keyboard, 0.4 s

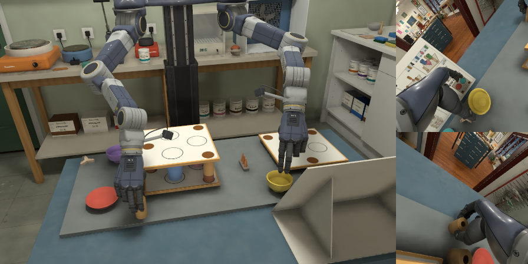R -185 588 666, 0 100 0, 0 0 -100, 28, tips 15 24 125, 24 67 126, 6 67 125, -10 40 66, -21 39 59. L 235 511 753, 0 100 0, 24 0 97, 95, tips 15 8 124, 23 -102 126, 7 -102 125, -10 -40 66, -22 -39 59. Base. Camera 649, -2 48 88, 100 3 0

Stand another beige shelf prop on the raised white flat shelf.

R> d3 r10 w3 x16 thumb 0 5 -2 index 0 -4 0 middle 0 -4 -1 ring 0 0 -3 little 1 1 -3 L> x1
